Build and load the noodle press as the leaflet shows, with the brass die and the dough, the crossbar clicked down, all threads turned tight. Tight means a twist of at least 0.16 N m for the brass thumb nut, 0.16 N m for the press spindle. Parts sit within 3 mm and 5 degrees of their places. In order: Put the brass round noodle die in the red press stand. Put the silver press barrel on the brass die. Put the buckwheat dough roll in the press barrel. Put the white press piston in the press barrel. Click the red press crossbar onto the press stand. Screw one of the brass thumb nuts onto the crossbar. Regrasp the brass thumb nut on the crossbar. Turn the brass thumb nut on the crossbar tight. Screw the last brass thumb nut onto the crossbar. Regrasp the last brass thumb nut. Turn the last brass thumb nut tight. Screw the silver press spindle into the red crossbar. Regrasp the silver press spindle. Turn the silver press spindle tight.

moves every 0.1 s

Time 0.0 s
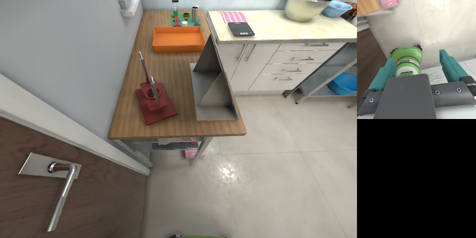C560 R614537267500600500600500495094e632494184 E503560

hold
E503491
E511467
E522434
E533403
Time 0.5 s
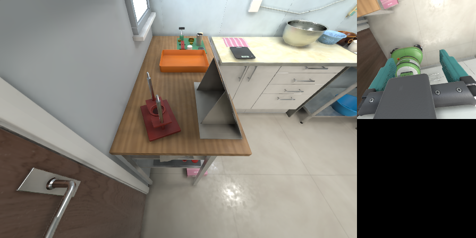C550 R616540258500600500599500489094e629497174 E506550

E541381
E544372
E541378
E534399
E523433
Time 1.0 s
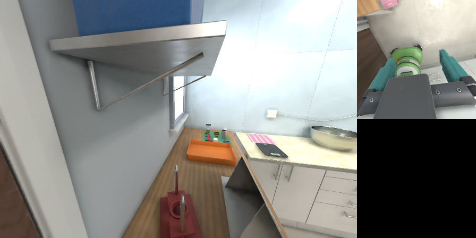C514 R620555229500600500595500469094e615511145 E519513

hold
hold
hold
hold
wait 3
E494508
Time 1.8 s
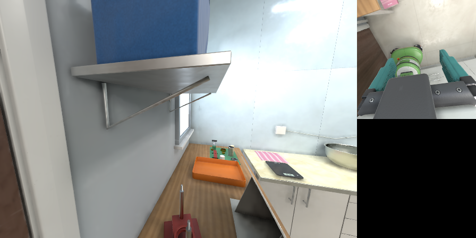C509 R620556226500600500594500466094e613513142 E520509

E480531
E461563
E441596
E425621
E416636
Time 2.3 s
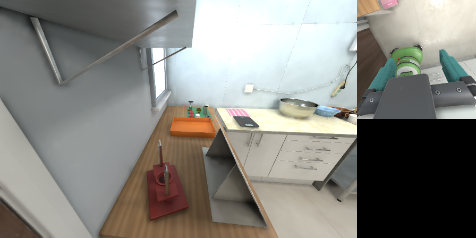C530 R617548253500600500599500488094e629505169 E507530

E415637
E423624
E438600
E459566
hold
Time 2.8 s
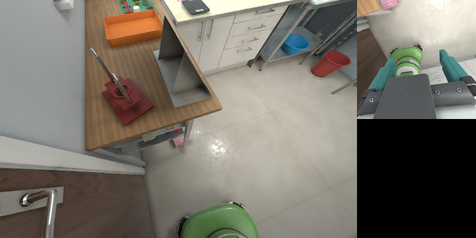C566 R598535303500600500596500526094e641492230 E485566

hold
hold
hold
hold
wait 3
Re501499500
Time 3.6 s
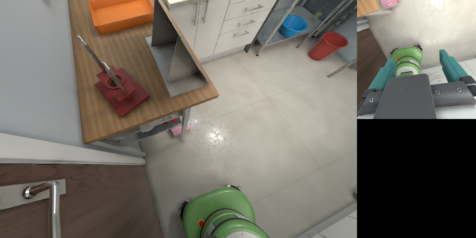C569 R596535307500600500596500529094e641491235 E483569

Re502497500
R500501500e502495500
Re503494500
Re503493500
Re503492500
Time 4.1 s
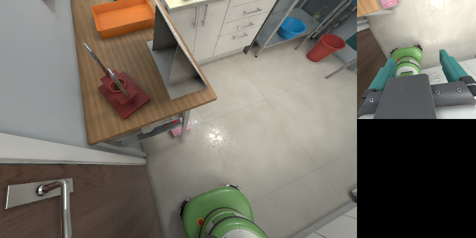C569 R596542307500600500596500529094e642495235 E483569

Re503492500
Re503492501
Re503492501
Re503492501
Re503492501
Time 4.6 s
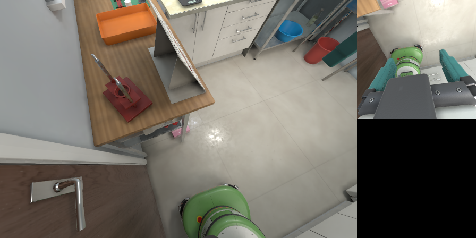C569 R596552307500600500596500529094e643501236 E483569

Re503491500
R500499500e502492500
Re502494500
Re502496500
hold
